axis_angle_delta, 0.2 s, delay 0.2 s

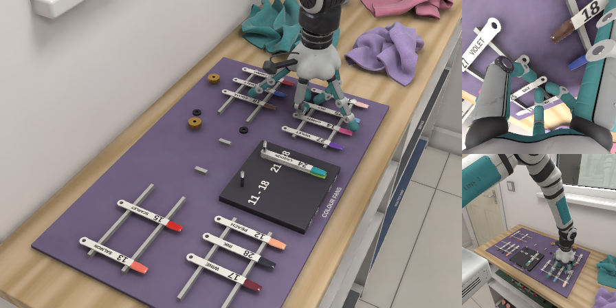R 522 -231 17, -1 0 -100, -10 -99 0, 23, tips 0 -20 132, 113 -37 129, 11 16 132, -11 16 132, -110 -36 132. Base. Camera 301 686 713, 30 -68 -67, -92 -40 1

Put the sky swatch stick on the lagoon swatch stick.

position: 0.0 0.0 -0.4; rotation: -0.34 -0.94 -0.02 0.1; gripper: 2.3; thumb: 0.0 0.1 0.1; index: -0.1 0.0 0.0; middle: -0.1 0.0 0.0; ring: -0.1 0.0 0.1; little: -0.3 -0.1 -0.3
